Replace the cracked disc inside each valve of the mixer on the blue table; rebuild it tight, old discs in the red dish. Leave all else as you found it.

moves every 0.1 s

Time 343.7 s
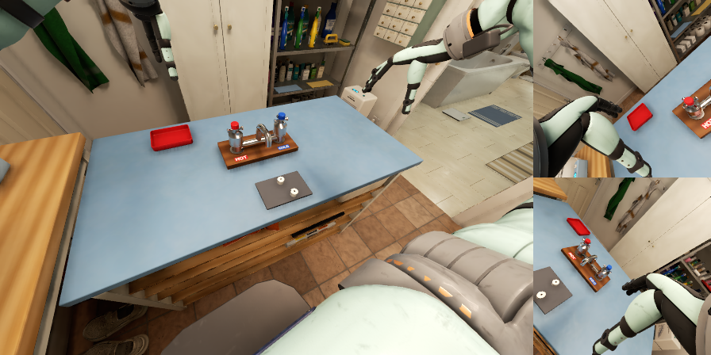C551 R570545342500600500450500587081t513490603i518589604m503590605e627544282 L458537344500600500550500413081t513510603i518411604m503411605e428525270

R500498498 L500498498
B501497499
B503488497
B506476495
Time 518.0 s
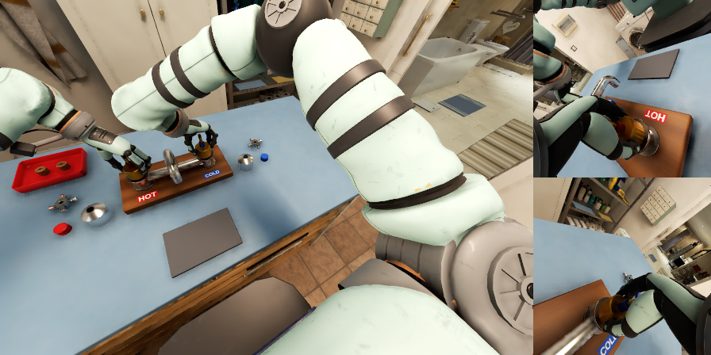C552 R465596344501600500563499578039t513513605i521565605m506565605e515517315 L425596322500600500401500490039t513485605i521434605m505433605e397556250

R501499498500456500500t500495500i500505500m500505500 L501498499500455500500t500506500i500495500m500495500
R501498499499450501500m500504500 L502498499500449499500i499496500
R502498499499448501500 L502498499500447499500m500498500
R502499500499448501500 L502499499500447499500i499500500m500501500
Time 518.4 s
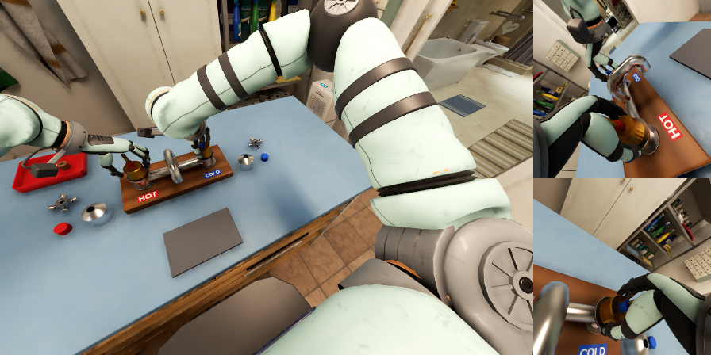C552 R465596344501600500494500600048t513509605i521569605m506569606e534519325 L425596322499600499434499425048t513490605i521430605m505429605e387554237

R502499500499448500500 L502499499500448500500m500501500
R502499500499447500500i499500500 L502498499500448500500
R501499500499448501500 L501498500501448500500
R501499500499450501500 L501498500501449500500
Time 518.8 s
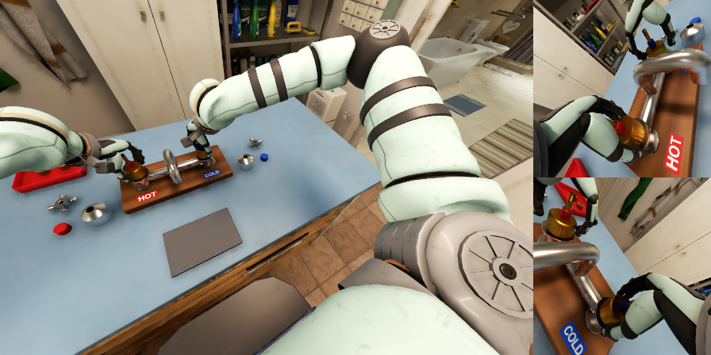C552 R465596344502600500424501565048t513508605i520569605m506570606e552527331 L425596322500600499507499400048t513491605i520430606m505430605e386545236

R501499500499451501500t500501500 L501498500500450500500
R500499501499452501500e511531506 L500498500500451500500
R500499501499451501500 L500498500500450501500
R501499500499449500500 L500499500499449501500e537473536
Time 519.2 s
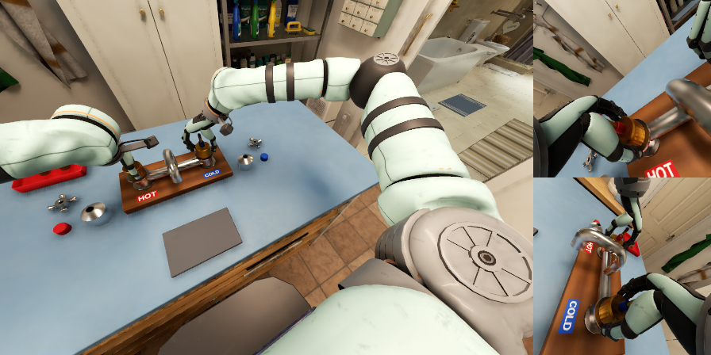C552 R465596345502600501400502496048t513509605i520569605m506570606e558539333 L425596322501600500574499432048t513491605i520430606m505430605e395538249

R500498499499447500500 L500498499499447501500
R500499498499447501500 L500497498499447501500
R499499497499453501500e458522497 L501498498499453500500e548476526
R499498497500462500500e459519494 L501499498499461500500e556467522
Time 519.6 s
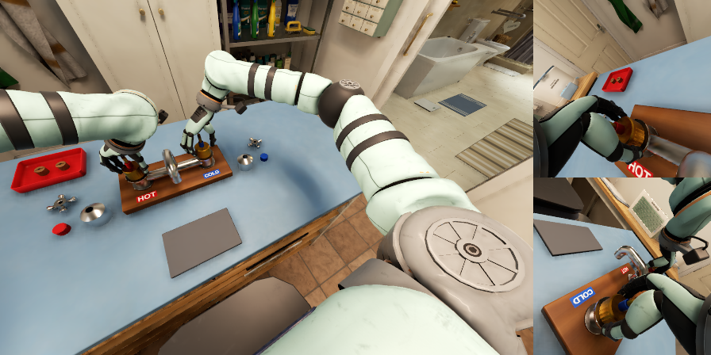C552 R465596344500600499431500427048t513509605i520569605m506570606e544550332 L425597322501600500600499502048t513491605i520430606m505430605e414526261

R500498498501476500500 L501496499500475501500e543476513
R501499498501490499500 Le520492506
R500499498501498499500 L500497498
hold
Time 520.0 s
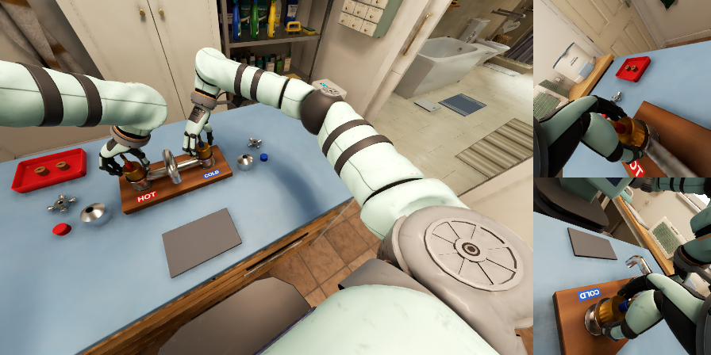C552 R465596344500600500449500414048t513509605i520569605m506570606e537553331 L425596322500600500597500524048t513491605i520430606m505430605e425519265

L499499499500500500500
hold
R501498498t500503500i500496500m500496500 Lt500497500i500504500m500504500
Rt500504500i500495500m500495500 Lt500495500i500505500m500505500
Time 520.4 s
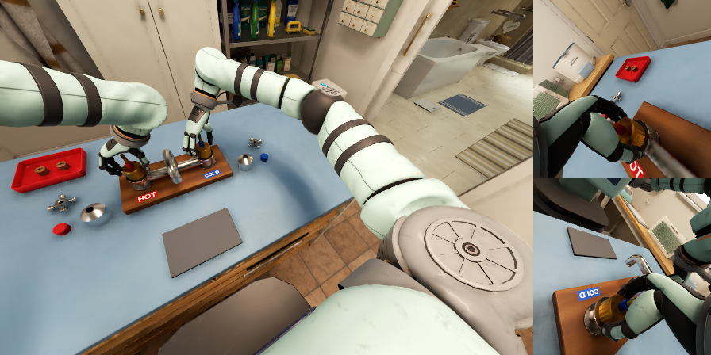C552 R465596344501600500449500414047t513510605i520569605m506569606e538552331 L425596322500600500597500524047t513491605i520431606m505431605e425519265

Ri500495500m500495500 Li500505500m500505500
Rt500504500i500495500m500494500 Lt500496500i500505500m500505500
Rt499504500i500495500m500494500 Lt500496500i500506500m500505500
Rt499504500i501500500m500500499 Lt500501500i500506500m500505500
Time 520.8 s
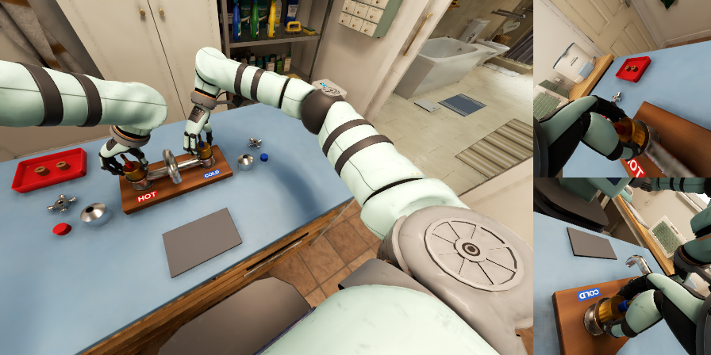C552 R465596344501600500449500414038t513513605i520564606m506564606e538552331 L425596322500600500597500524038t513487605i520437606m505437606e425519265

Rt500504499i500498500m500498499 Lt500497499i500502499m500502499
Rt501510498i499495499m499495498 Lt500490499i499504499m500503499
Rt501515497i499492499m499491498 Lt501484497i499506499m500505498
Lt501484497i499507499m500506498
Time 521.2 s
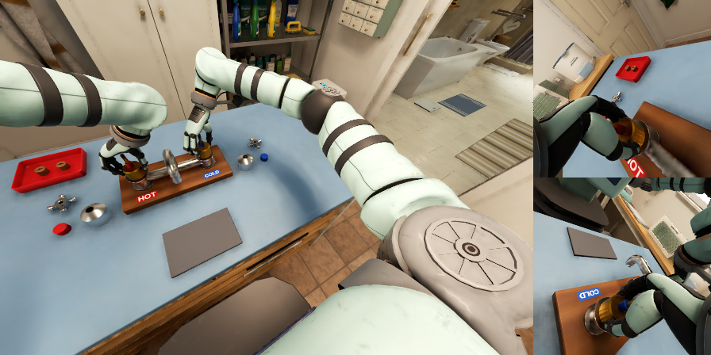C552 R465596344501600500449500414035t513515604i520563606m505563605e538552331 L425596322500600500597500524035t513485604i520437605m505438605e425519265

R500498499500505500500t501515497i499491498m500491498 L500498499500505500500t501484497i499509499m500508498
R500498499500521500500 L500498499500520500500i499509498
R501498498500536500500 L500499498500536500500
R501498499501546500500 L500499498500546499500
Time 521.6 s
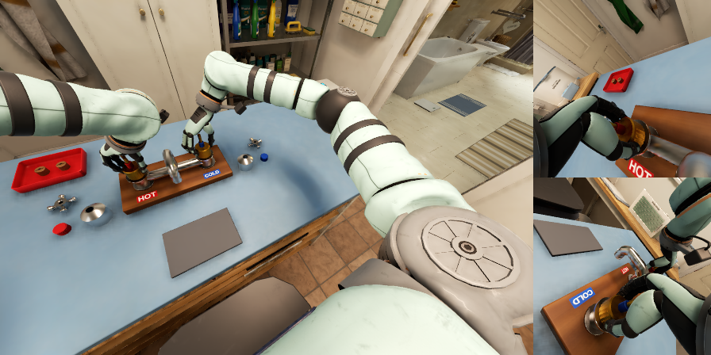C552 R465596344501600500420501440035t512515604i520563605m505563605e546552333 L425596322500600499599500486035t513485604i520438605m505438605e419518261

R501499499501551500500 L500499499500551499500
R501499499500553501500 L500499499501552499500
R501499499500553501500 L500499498501552499500
R501499498500553500500 L501499498500553500500
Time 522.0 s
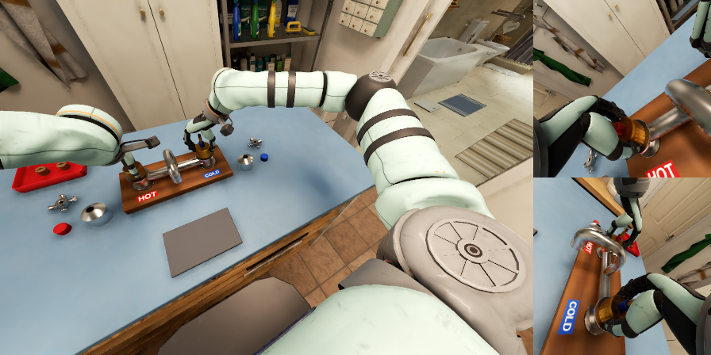C552 R465596345501600500400501506035t513515604i520563605m505563605e560544333 L425596322500600500567500425035t513485604i520438605m505438605e400523249

R501499498500552500500 L501499498500553500500
R501499498501551501500 L500499498500551499500
R501499498501551500500 L500499498500550499500
R501499499501550500500 L501499498500549499500
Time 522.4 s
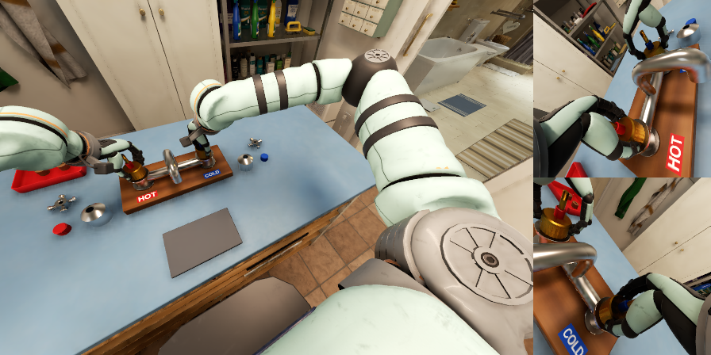C552 R465596344501600499441501581035t512515604i520563605m505563605e554536332 L426596322499600499484499401035t513485604i520437605m505438605e389530237

R501499499501549500500 L500499499500549499500e491535497
R501499499501551499500 L500499499500550499500
R501499499501552499500 L500499499500552499500
R501499499501553499500 L501499499500553499500
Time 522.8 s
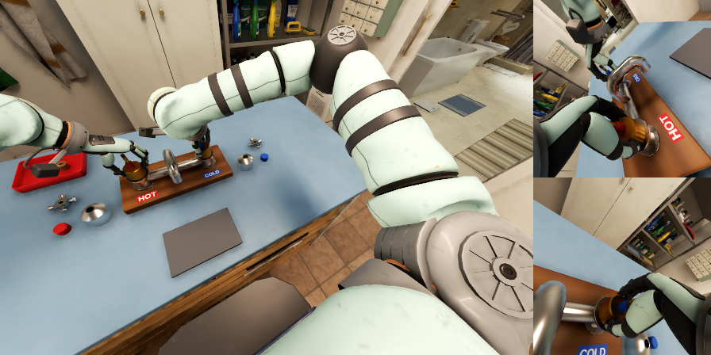C552 R465596345500600499515501599035t513515604i520563605m506563605e535528328 L425596322499600500420499440035t514484604i520437605m505437605e387545239

R501499499501552499500 L501499499500552499500
R501500498500545499500e455486475 L501499499500545499500e527519534
R501500498500536499500e457478468 L501499499500536500500e527518531
R501498498501521500500e472484476 L501499498500522500500
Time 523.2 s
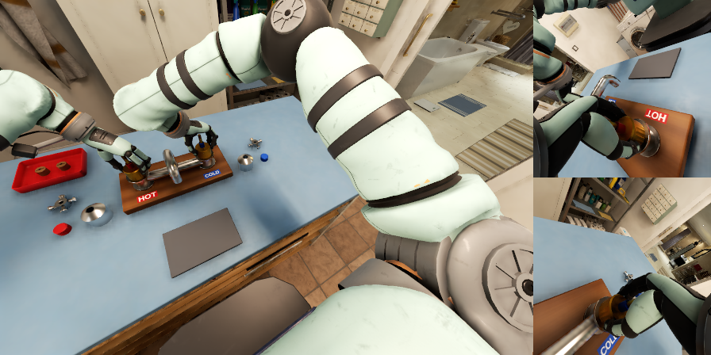C552 R465596344501600500570500572035t513515604i520563605m506562605e515520317 L426596322501600500400501498035t514484604i520437605m505437605e397554251

R501498499501507500500
R501499499500501500500
Rt502515497
Rt502512498i499493499m500493498 Lt500489498i499508499m500507498
Rt501505500i500497500m500497500 Lt500496500i500503500m500503500
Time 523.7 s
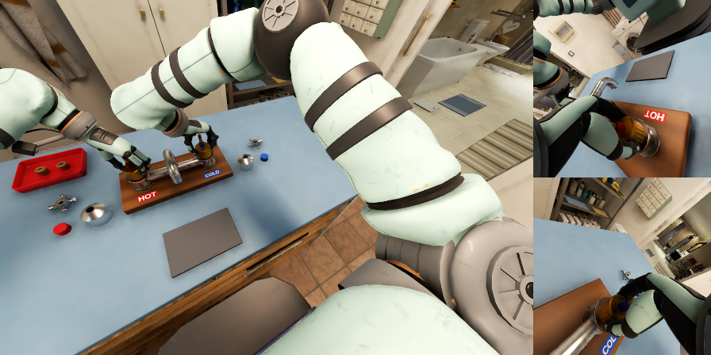C552 R465596344500600500572500570035t513515604i520563605m506562605e513518315 L426596322501600500400501501035t513485604i520437605m505437605e399554253

Rt500499500i500501500m500501500 Lt500501500i500499500m500499500e504506503
Ri500501500 Lt500501500i500499500
R500499499500497500500t499498500i500502500m500502500 L501499499500497500500t500501500i500498500m500498500
R501499499500484500500t500498500i500502500m500502500 L501499499500484501500t500502500i500498500m500498500e491507490
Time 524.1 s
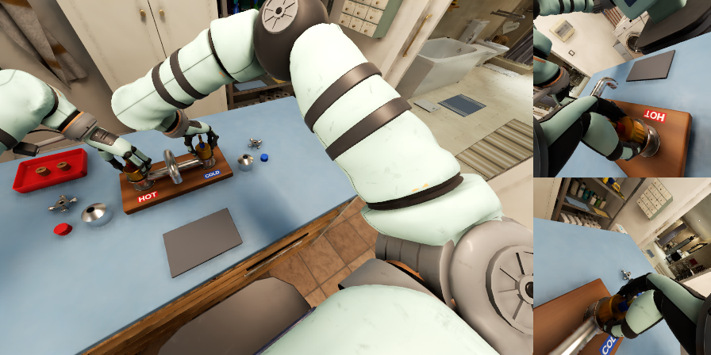C552 R465596345500600500570500571039t513513604i520565605m506564605e513519315 L425597322501600500400501499039t513486605i520435605m505435606e399556253

R501498499500468500500t500495500i500505500m500506500 L501499499500468501500t500505500i500495500m500494500
R501498499500457500500t500497500 L501498499500456500500i500496500
R501498499500451501500 L501497498500450499500m500497500
R502499499499448501500m500501500 L502498499500448500500
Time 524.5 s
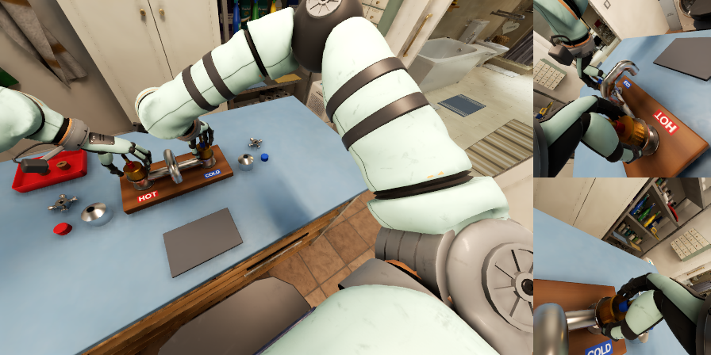C552 R465596344501600500517500599047t513510605i520569605m506570606e528518322 L425597322500600499419499441048t513491605i520431606m505430606e389556240

R502499499499447500500 L502499499500448500500
R502499500500447501500e548518517 L502498500501448500500
R502499500500448501500 L501498500501448500500
R501499500499449500500 L501498499501448499500
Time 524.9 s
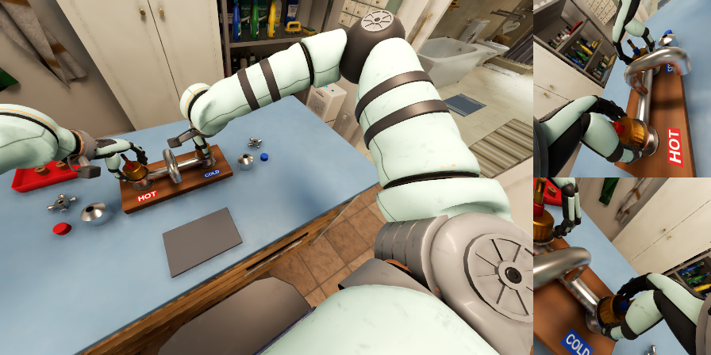C552 R465596344501600500440500580048t513509605i520569605m506570606e548524330 L426596322500600499485499401048t513491605i520431606m505430606e385547235

R501499500499450500500 L501498499500448499500
R501499500499451501500 L500498500500450500500
R500498501499452501500e512531506 L500498500500451501500
R500498501499451501500 L500498500500450501500
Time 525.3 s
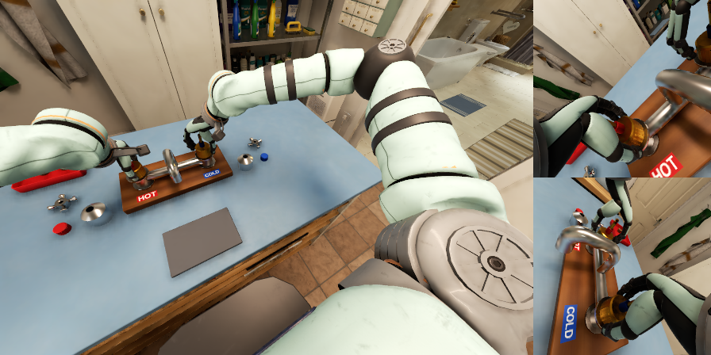C552 R465596344502600501401502517048t513509605i520569605m506570606e558534332 L426597322501600500558499418048t513491605i520431606m505430606e392541245

R501499500499449501500 L501499500499448501500e537476537
R500499499499447501500 L500499499499447501500
R500499499499447500500 L500497499499447501500
R499498498500452500500 L501498498499453500500e549475529
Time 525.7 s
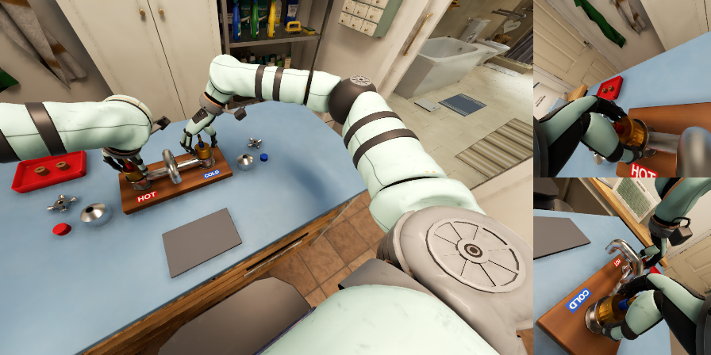C552 R465596345501600500419501442048t513509605i520569605m506570606e549548333 L425597322501600500599499485048t513491605i520431606m505430606e408530259

R499498497500460500500e459519494 L501499497499461500500e557464523
R500498497500474500500 L500495499500473501500e548473515
Re484508496 Le522491507
R500499498501498499500 L500497498500498500500
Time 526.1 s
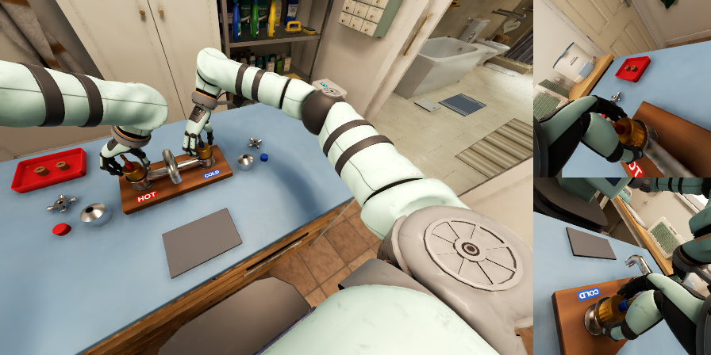C552 R465596344500600499449499414048t513509605i520569605m506570606e538553331 L426596322500600500597500525048t513491605i520431606m505430606e425519265

L499499498
hold
hold
Rt500504500i500497500m500496500 Lt500496500i500503500m500504500
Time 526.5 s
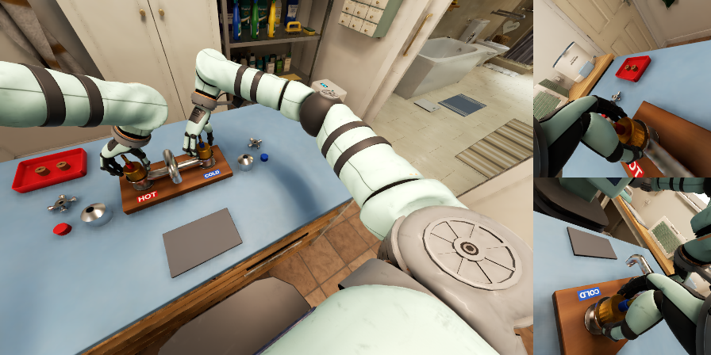C552 R465596344501600500449500414048t513509605i520569605m506570606e538554331 L425597322500600500597500525048t513491605i520431606m505430606e426519265

Rt500505500i500495500m500495500 Lt500494500i500505500m500506500
Rt500505500i500495500m500495500 Li500505500
R500498498t500504500i500495500m500494500 Lt500495500i500505500m500506500
Rt500504500i500495500m500494500 Lt500496500i500506500m500501500
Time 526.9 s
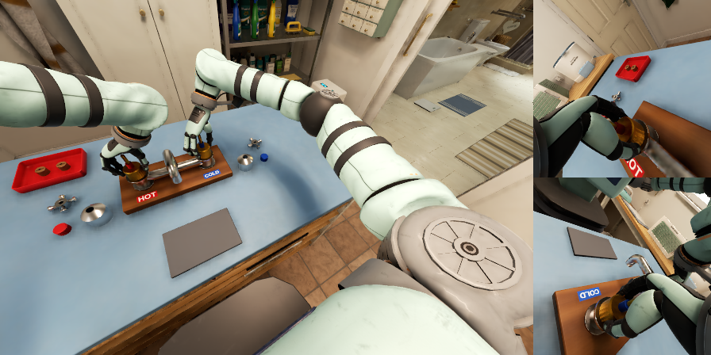C552 R465596344501600500449500414038t513514605i520564605m506565606e537554331 L425597322500600500597500525038t513486605i520436606m505436606e425519265

Rt500499500i500495500m500500499 Lt500501500
Rt500508499i499497500m500496499 Lt500492499i499504499m500505498
Rt501522495i499491498m499490496 Lt501478495i499510498m500512496
Rt503534489i498485496m499483494 Lt502474493i498511497m500514496
Rt503534488i498484496m499483494 Li499511497
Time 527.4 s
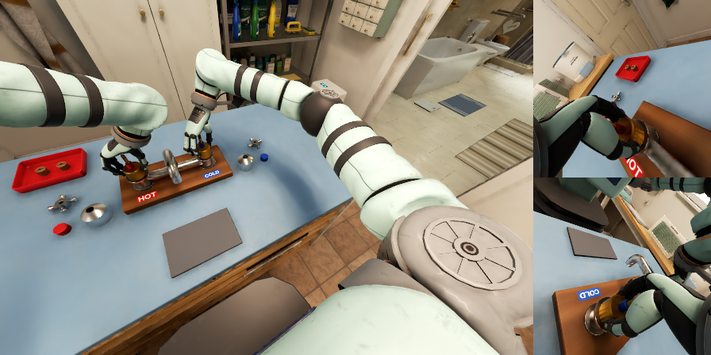C552 R465596344501600500449500414034t513516604i520562605m505563605e537554331 L425597322500600500597500525034t513484604i520438605m505437605e425519265

R500498499500504500500t503534487i498482495m500481493 L500498498500504500500t502475493i498513497m500514496
R500498499501519500500 L500499498500519500500i499514497m500515495
R500498498501535501500 L500499499500534500500t501474492
R501498498501545501500 L500499499500544500500t501472491i498515497m500516495
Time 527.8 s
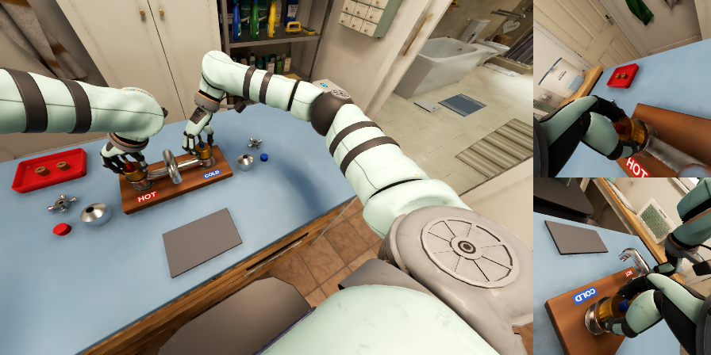C552 R465596344501600501427501432033t513516604i521562605m506563605e546554333 L425597322500600500600500497034t514484605i521438605m505438605e420518262

R501498499500551500500e538487502 L500499499500549500500t502468489i498516496m499517494
R500498499500553501500 L500499498500551499500t502466487i498518495m499519493
R500498499500553501500 L500499498500552499500
R501498499500553501500 L500499498501552499500
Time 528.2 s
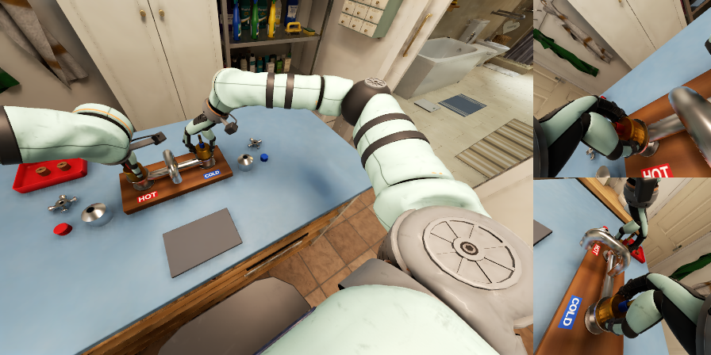C552 R465597345501600501400501504033t513516604i521562605m507563605e559545333 L426597322500600499569500428033t514483604i521438605m505437605e401522250

R501498499500551501500 L499499499501550499500
R500498499500544501500 L499499499500543500500
R501498499500538501500 L500499499500536500500
R501498499500534500500t506534487m498481494 L500499499500533499500
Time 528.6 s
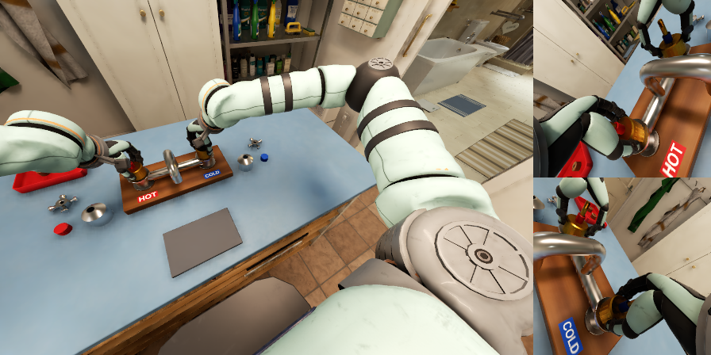C552 R465597345500600500425500566033t511517604i522561605m507563605e556538333 L426597322499600500509500400033t515484604i521438605m505438605e390529239

R501498500500533500500 L500499499500531499500
R502498500500532500500 L501498499500531499500
R502498500500531500500t511534487 L502498499500530499500t495467487m501517494
R502498500500529500500 L502498499500527500500
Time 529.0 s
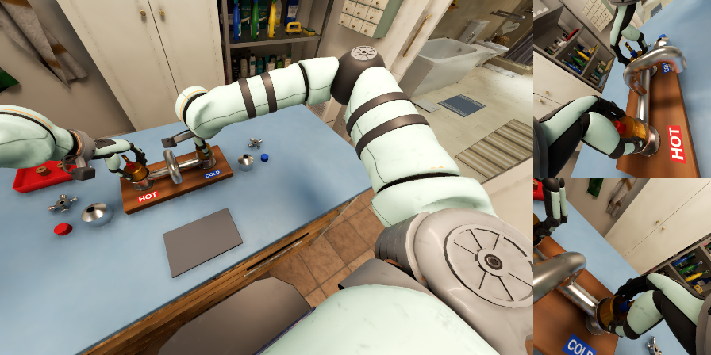C552 R465597344500600500463500593032t507517604i523560605m506563605e546534332 L425597322500600500464500407032t520483604i520437605m504439605e388534236

R502497500500524500500t514534487 L502498498500523500500
R503497500500514500500 L503498498500514499500t489467488i498520495
Rt519535487i495484495m498481493 Lt485467487m501515494
L504498497499503500500
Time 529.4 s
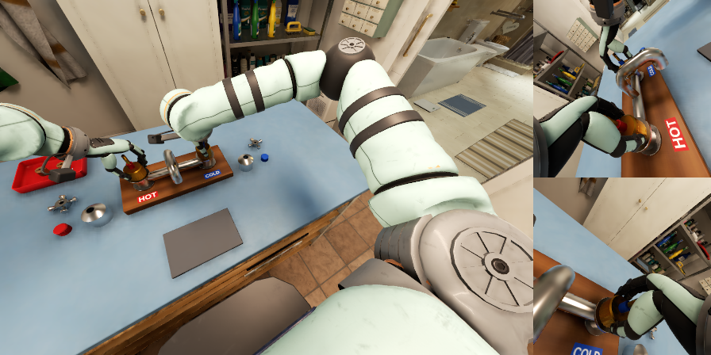C552 R465597344500600501483499599031t504517603i522560605m506562605e541532330 L425597322500600501446501416031t526482604i519437605m504441605e387539235

R502497499500502500500t521535486i495483495 Lt483467487
hold
Rt522536486 Lt488467487i500521494
hold
Rt523536485m499482493
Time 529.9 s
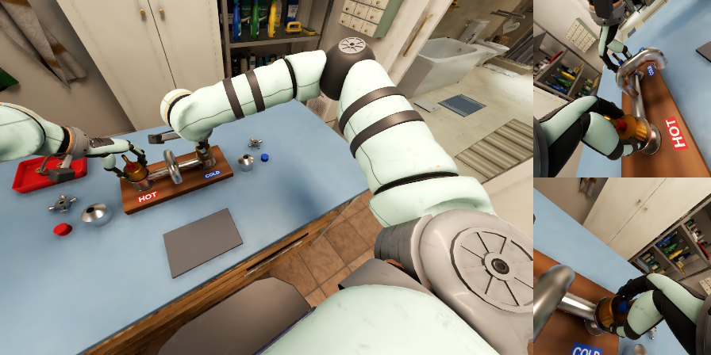C552 R465597344500600501483499599032t505517604i521560605m505562605e541532330 L425597322500600501446501416032t516483604i519436606m504440605e387539235

R502497498
hold
R502497498 Lt490467486
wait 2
Ri496481494 L505498497499512500500
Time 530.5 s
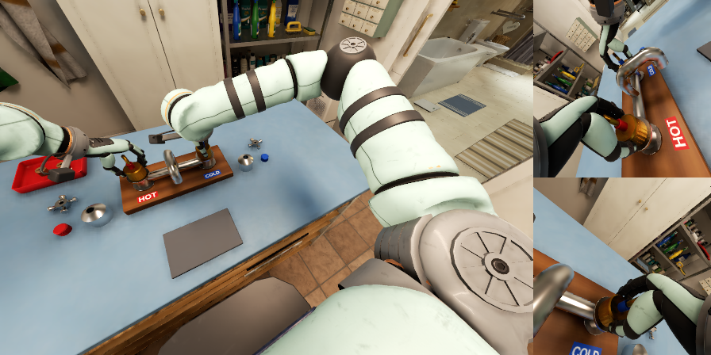C552 R465596344500600501483499599032t506517604i521561605m506562605e542532330 L425597322500600501444500417028t504479603i520437605m505441605e387538235

L505498497499523500500t496469488
L506498495499525500500t514476492i498519495m500513494
L504498494499522500500t516483495i498520495m499513495
Ri496480494m499488496 L502498495500513499500t514489497i498518495
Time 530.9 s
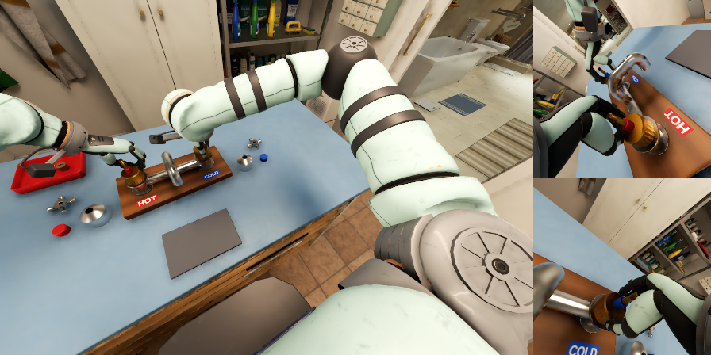C552 R466596344500600501483500599029t512516604i520561605m505556604e541532330 L425597322500600501421500439000t503459596i519445605m505452601e387545238

Rt516536485m500492497 L501499496500505499500t512489496i499518494m499510497
L501499495t512487495i498518494m500511496
L501499494t512485493i498519493m500511495
R497497498t512528491i498485496m500494498 Lt511486494m499511495
